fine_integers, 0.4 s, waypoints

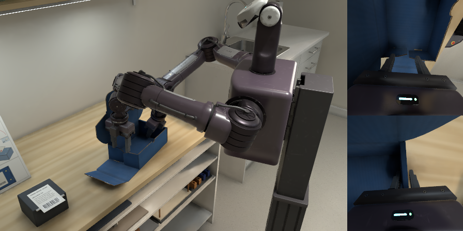R 530 -194 21, 39 -17 -91, -11 -98 13, 22. L 552 37 85, 2 0 -100, -99 14 -2, 56. Base. Camera -35 983 850, 31 -81 -49, -93 -36 1
53004,-19412,2112,29221,-1286,6089,2199,55159,3720,8546,-20495,23604,-283,5588,0,0,0

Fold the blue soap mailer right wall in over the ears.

53384,-19376,1171,29536,-1573,6365,3128,54743,8973,10520,-25273,19541,-324,1588,0,-1,-2
